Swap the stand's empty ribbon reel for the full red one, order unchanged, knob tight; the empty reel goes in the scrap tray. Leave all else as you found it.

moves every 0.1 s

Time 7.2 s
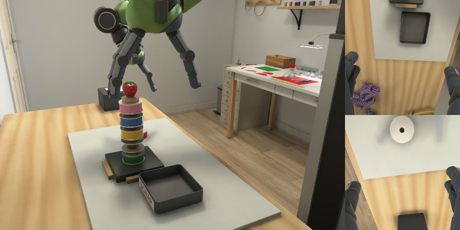C520 R466561477500600500407500463126t500425646i512574647m488574647e529476493 L492530366500600500593500537126t500575645i512426647m488426647e551436383

R503498500 L504498501
L504499501
L503500500501501502500
L501502498502502504500
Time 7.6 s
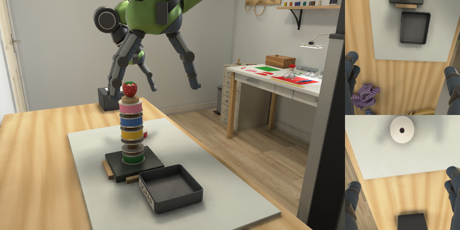C520 R466561477500600500407500463126t500425646i512574647m488574647e529476493 L492530366499600501593500536126t500575645i512426647m488426647e551438383

L497504496503504506500
L495508494504506508500
R502499501 L493511492505509511500
L491512489506511514500e513525493
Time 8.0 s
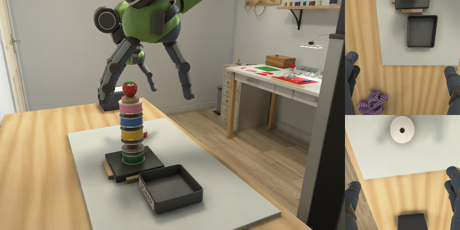C520 R466561477500600500407500463126t500425646i512574647m488574647e529476493 L488533364490599506595508529126t500575645i512426647m488426647e554443381

L490513488506513517500e515530492
L491513486506515519500e519536492
L493512485505518521500e521539492
L496512484504521522500e525539492
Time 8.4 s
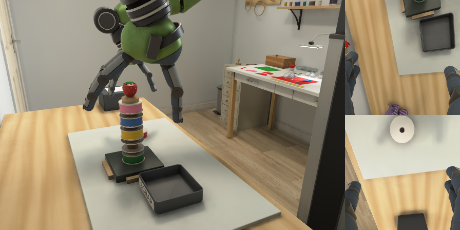C520 R466561477500600500407500463126t500425646i512574647m488574647e529475493 L483538359470594517595528512126t500575645i512426647m488426647e560456379

L499509482503523524500
L503507482501525524500
L509504482499526525500
L516502483496528524500
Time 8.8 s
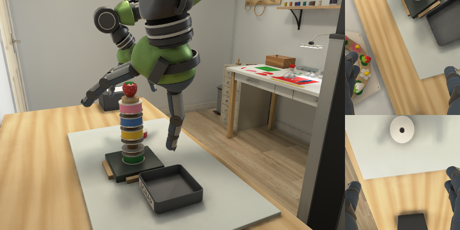C520 R466561477500600500407500463126t500425646i512574647m488574647e529475493 L483541353452582531583553486126t500575645i512426647m488426647e571471377

L523500484494530524500
L530498485491531523500
L536496486488531522500
L543494488485531520500
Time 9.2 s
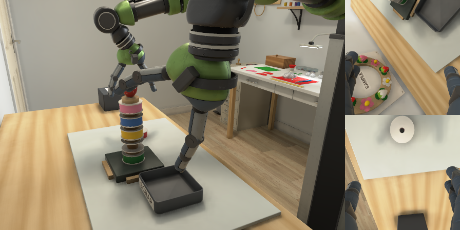C520 R466561477500600500407500463126t500425646i512574647m488574647e529475493 L493540348445572542555569453126t500575645i512426647m488426647e586486378

L548493489482531518500
L552491491480531516500
L555490493478530514500
R502498501 L556489494477528511500
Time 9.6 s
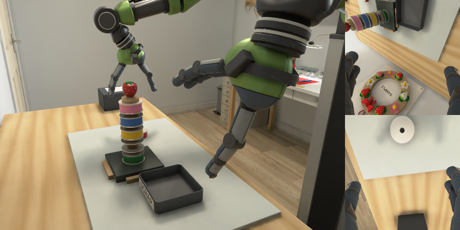C520 R466561477500600500407500463126t500425646i512574647m488574647e528475493 L511537344447572544519561423126t500575645i512426647m488426647e604498384

L557488495476526509500
L556486495475524507500
L554485496475522505500
L551484497476520503500
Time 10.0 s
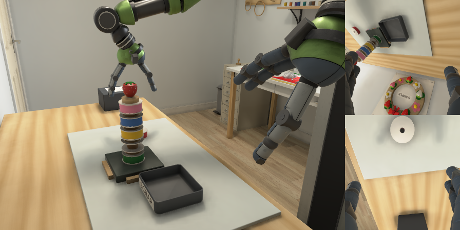C520 R466561477500600500407500463126t500425646i512574647m488574647e528475493 L530533342452580536491536407126t500575645i512426647m488426647e619504393

L547484498478517501500
L543484498479515500500
L538484498481512500500
L533485499484510500500
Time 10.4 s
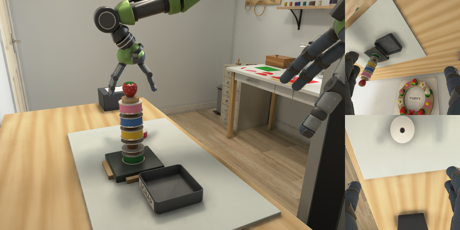C520 R466561477500600500407500463126t500425646i512574647m488574647e528475493 L544528341457587523474512404126t500575645i512426647m488426647e630507401

L527487499487508499500
L521489500489506499500
L515492500492504499500
L509495500
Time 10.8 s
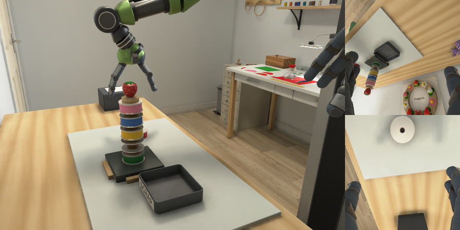C520 R466561477500600500407500463126t500425646i512574647m488574647e528475493 L551524340459590515467501405126t500575645i512426647m488426647e635508406

L505498500498501500500
L502499500
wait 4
L502499501
hold
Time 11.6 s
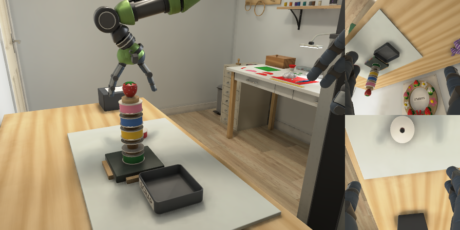C520 R466561477500600500407500463126t500425646i512574647m488574647e528475493 L552524340459590514467500406126t500575645i512426647m488426647e635508406

L502499501
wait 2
R499498497500503503500t500506500i500494500m500494500 L502499501t500493500i500507500m500507500
R497497492501507506500t500512500i500488500m500488500 L503499501t500488500i500512500m500512500
R496494484503514508500i500489500m500489500 Lt500488500i500512500m500512500
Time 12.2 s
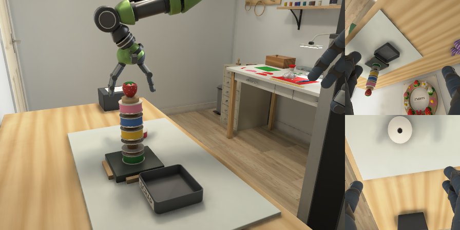C520 R466561476497600500406498466120t500431646i512568647m488568647e529476493 L552524340459590514467500406119t500569646i512433647m488433647e636508407

R496489478505521509500t500511499i500490499m500490499 L503499501t500498500i500501500m500501500
R492480469506530511500t500511499i500489499m500489499 Lt500488502i500508502m500508502
R487470463506537513500t500511500i500489500m500489500 Lt500498500i500502500m500502500
R485460457505542513500t500512500i500488500m500488500 Lt500488501i500510501m500510501
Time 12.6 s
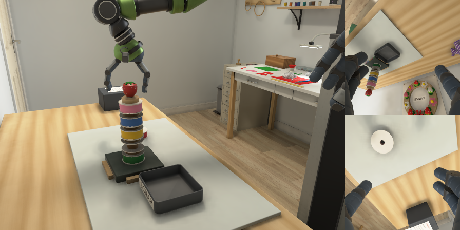C520 R462555466486599510401487496092t500445645i512554646m488554646e532477489 L553524340459590514467500406101t500559647i512440648m488440648e636508407

R485452455505545512500t500513500i500487500m500487500 Lt500482501i500515501m500515501
R490445454504546510500t500512500i500488500m500488500 Lt500500499i500499499m500499499
R497442452503546508500t500512500i500488500m500488500 Lt500509498i500494498m500494498
R507442449502546505500t500507500i500495500m500495500 Lt500513498i500491498m500491498
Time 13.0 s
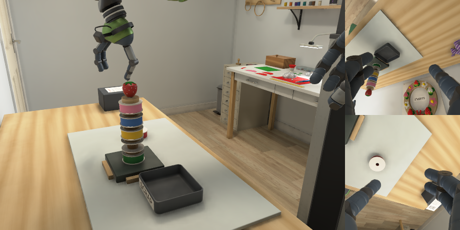C520 R458540453482596523412474540067t500457645i512542647m488542647e531473481 L553524340459590514467500406086t500551647i512447648m488447648e636508407

R517445447501545503500t500502500
R529452443501544501500t500506499i500495499m500495499
R540461440502543499500t500514497i500489498m500489498
R550473438502541498500t500504500i500497500m500497500
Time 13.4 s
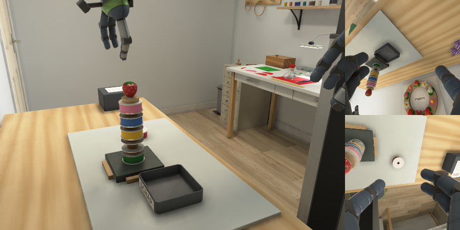C520 R465521431496595532450470581049t500467645i512534646m488534646e533470473 L553524340459590514467500406103t500561646i512441647m488441647e636508407

R556483437503539499500t500497501i500501501m500501501
R559494438503537500500
R559501437503536502500 L501499501500501500500
R557507437501534504500
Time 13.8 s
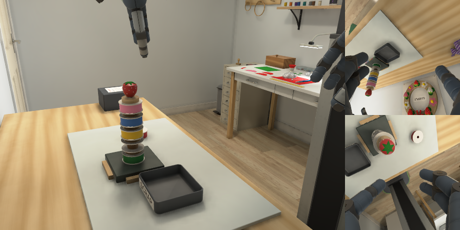C520 R482517411510593534486467593052t500465645i512534647m488534647e542472463 L553524340459590514467500406103t500561646i512441647m488441647e636508407

R553509437500532507500i500501500m500501500
R544509442498527509500
R534507449497522509500
R522504463497516508500
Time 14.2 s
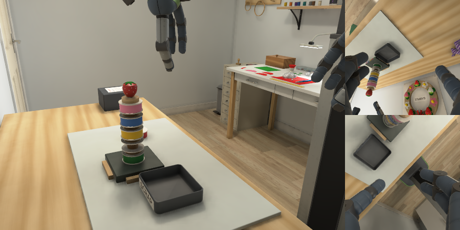C520 R500520387513595529526468591053t500464646i512535647m488535647e551472455 L553524340459590515466500406103t500561646i512441647m488441647e636508407

R513501475497511506500
R507500488
R503500496499502502500 L500499502
hold
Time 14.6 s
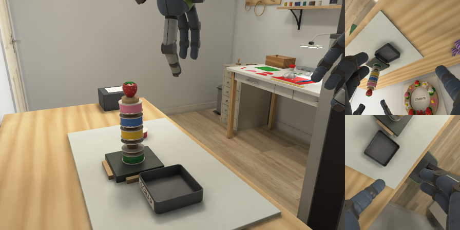C520 R504521380511596526536472589053t500464646i512535647m488535647e554472452 L553524340459590515466500406103t500561646i512441647m488441647e636508407

hold
hold
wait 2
R501498503
hold
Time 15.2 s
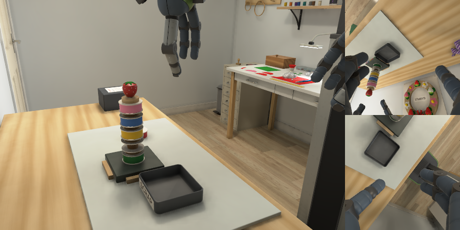C520 R504521380511596526536472589053t500464646i512535647m488535647e554472452 L553524340459590515466500406103t500561646i512441647m488441647e636508407

hold
R501499503
hold
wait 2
B501497500
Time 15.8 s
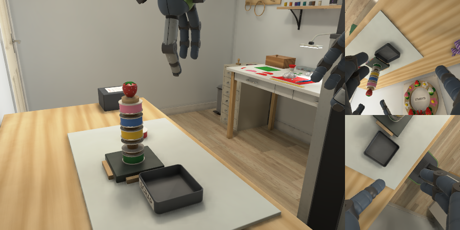C520 R504521381511596526536472589053t500464646i512535647m488535647e555472452 L553524340459590515466500406103t500561646i512441647m488441647e636508407

B504488502
B508475504
B513462505
B516451506
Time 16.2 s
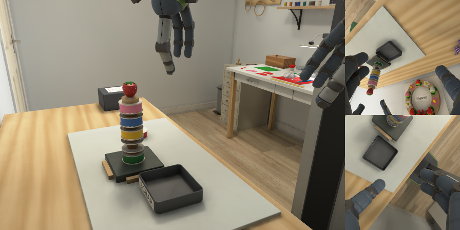C520 R499521386510596527535471589053t500464646i512535647m488535647e548473459 L549524346459590515467500406103t500561646i512441647m488441647e630508414

B519444507
B519442507
B519445507
B516451507
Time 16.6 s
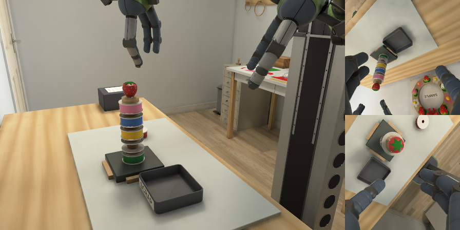C520 R482521405510596526533472590053t500464646i512535647m488535647e532472477 L533524366459590513469500405103t500561646i512441647m488441647e615508433

B513460506
B509473503
B505487501
hold
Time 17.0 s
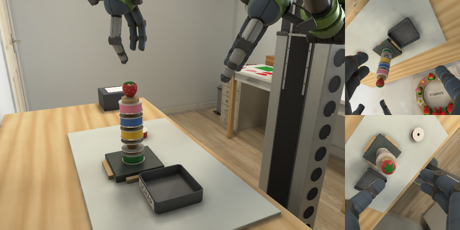C520 R475521413510596526532472591053t500464646i512535647m488535647e523472485 L525523374459590513470500405103t500561646i512441647m488441647e606508444

hold
R503499498
hold
hold
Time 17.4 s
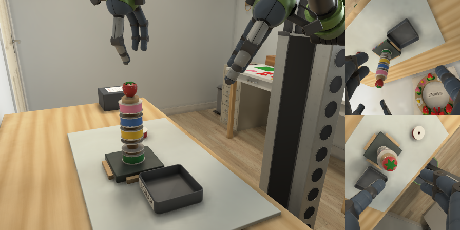C520 R477521411509596527532472590053t500464646i512535647m488535647e524472485 L527524372458590513470500405103t500561646i512441647m488441647e607508443

hold
hold
hold
hold
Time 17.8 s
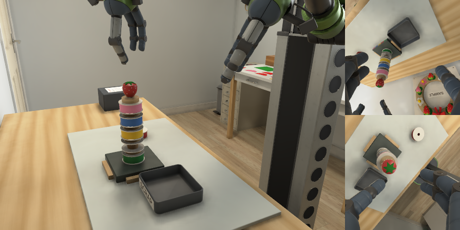C520 R475521412510596526532472590053t500464646i512535647m488535647e523472485 L526524374459590513470500405103t500561646i512441647m488441647e606508443

hold
hold
hold
R499505502500501500500
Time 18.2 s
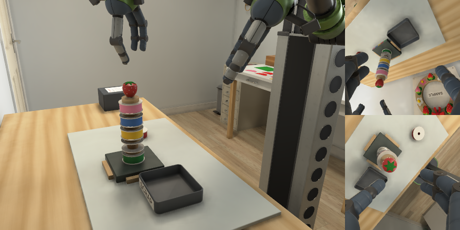C520 R476521412509596527532472590053t500464646i512535647m488535647e523472485 L526524373458590513470500405103t500561646i512441647m488441647e606508443

R498512501500502500500
R497524499499503500500
R496534497499504500500
R496538498499504500500
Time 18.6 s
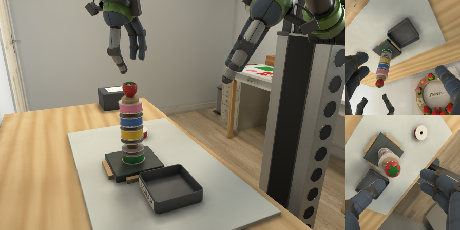C520 R475528411511596526535472589053t500464646i512535647m488535647e523471485 L526524373459590513470500405103t500561646i512441647m488441647e606508443

R498536500
R499530501
R500522502
R501512502
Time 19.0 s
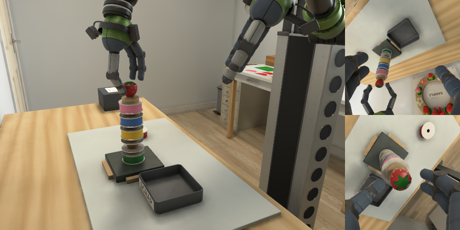C520 R474539410511596526537472589053t500464646i512535647m488535647e522469484 L526524373459590513470500405103t500561646i512441647m488441647e606508443

R501505502
hold
hold
hold
R500499501500500501500t500508500i500492500m500492500
